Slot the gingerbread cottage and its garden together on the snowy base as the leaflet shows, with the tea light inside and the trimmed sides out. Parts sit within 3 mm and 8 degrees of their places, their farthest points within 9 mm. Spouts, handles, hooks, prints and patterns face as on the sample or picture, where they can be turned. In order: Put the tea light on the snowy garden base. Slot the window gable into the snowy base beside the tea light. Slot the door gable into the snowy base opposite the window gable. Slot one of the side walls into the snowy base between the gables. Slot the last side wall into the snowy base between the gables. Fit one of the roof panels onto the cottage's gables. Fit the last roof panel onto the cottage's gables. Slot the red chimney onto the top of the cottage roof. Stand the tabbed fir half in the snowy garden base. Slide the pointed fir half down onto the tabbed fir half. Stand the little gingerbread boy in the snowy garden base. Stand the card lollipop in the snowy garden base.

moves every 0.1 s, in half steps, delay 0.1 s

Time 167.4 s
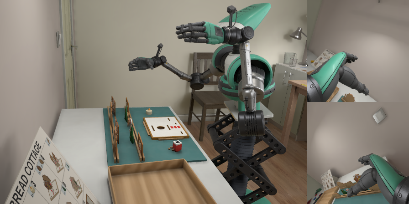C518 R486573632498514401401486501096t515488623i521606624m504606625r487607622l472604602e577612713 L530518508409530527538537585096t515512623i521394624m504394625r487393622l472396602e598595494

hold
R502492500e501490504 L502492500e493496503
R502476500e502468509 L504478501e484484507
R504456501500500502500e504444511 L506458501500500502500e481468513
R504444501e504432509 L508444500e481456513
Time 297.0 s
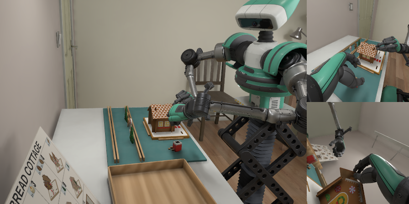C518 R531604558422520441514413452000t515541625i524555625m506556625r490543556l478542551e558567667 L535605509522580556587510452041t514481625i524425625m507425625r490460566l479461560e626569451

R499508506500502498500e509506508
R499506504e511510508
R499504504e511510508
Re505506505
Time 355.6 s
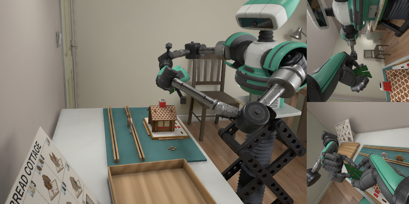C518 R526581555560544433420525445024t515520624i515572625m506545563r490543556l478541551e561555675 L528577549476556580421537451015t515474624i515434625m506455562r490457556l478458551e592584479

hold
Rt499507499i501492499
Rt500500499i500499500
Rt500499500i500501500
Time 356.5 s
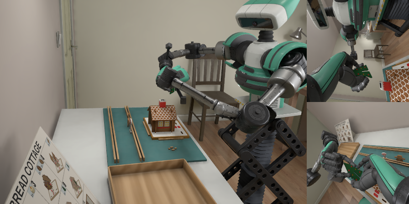C518 R526581556560544433420525445028t516517624i515575626m506545563r490543556l478541551e561555675 L528577549476556580421537451014t515474624i515434625m506455562r490457556l478458551e592584479

Rt500498500i500504500m500498507r500498507l501498506
Rm500500506
Ri500499500m500501505r500500504l500500503
Rr500500502l500500502
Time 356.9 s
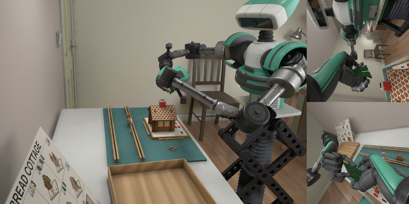C518 R526581556560544433420525445034t515513624i515581626m506543570r490540563l479539556e561555675 L528577549476556580421537451014t515474624i515434625m506455562r490457556l478458551e592584479

Rr500500502l500500502
Rr500500502
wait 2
R500498502
R497496506 Lt500483495
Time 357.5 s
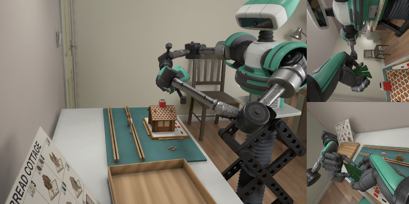C518 R526581556560544433420525445034t515513624i515580625m506544574r490540566l478540559e561555675 L528577549476556580421537451014t515474624i515434625m506455562r490457556l478458551e592584479

R489490512
R482486521
R477482526
R474482528
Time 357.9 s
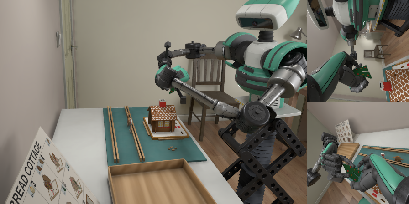C518 R524579558560544433420525445034t515513624i515580625m506544574r490540566l478540559e561555675 L528577549476556580421537451014t514474624i515434625m506455562r490457556l478458551e592584479

R479484524
R484488517
R492492509
R497496504
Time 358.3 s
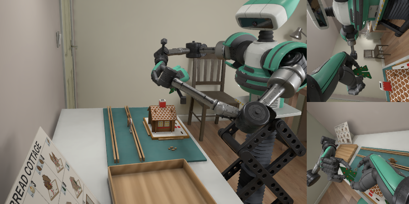C518 R520577562559544433420525446034t515513624i515580625m506544574r490540566l478540559e562555677 L528577549476556580421537451014t514474624i515434625m506455562r490457556l478458551e592584479

hold
R500500500
hold
R500500502t500503500i500497500 L500500500500502502500t503484496
R498504508499498504500t500509500i500492500 L501502506498502502500
R497508516498496508500t500512500i500488500 L501508515493504503500
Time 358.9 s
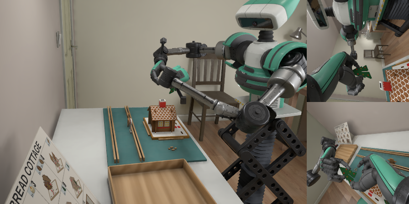C518 R519576563560544433420525445033t515513624i515579625m506544574r490540566l478540559e562554677 L528577549476556580421536451014t514474624i515434625m506455562r490457556l478458551e591584479

R494516529497496514500t500511500i500488500 L500516531485506503500
R492524543496494520500i500496500 L498524542479510504500
R488534559495492526500t500503499i501496499r500500499 L497532556475512505500e464480526
R485540568494488531500t499500500i500498500r499500500 L497538565470516508500e461476533
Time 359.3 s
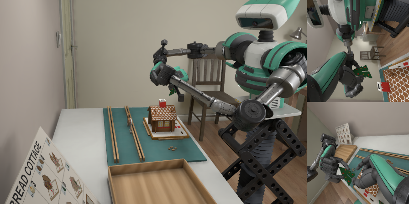C518 R519578567558547434420519443016t515525624i515567625m506544574r490540566l478540559e565556679 L528580553478561576418532452014t515474624i515434625m506455562r490457556l478458551e588582482

R484542572493488533500t500503500i500497500r500500501 L497542569468518508500e457474544
R485540575493486533500r500500501 L496540571468518508500
R485542575493484533500i500497499r501500500 L498542571468518506500e456468559
R485544575495484534500t500508498i501492498m500500498r500500497l501500499 L498542571468520506500e456456559
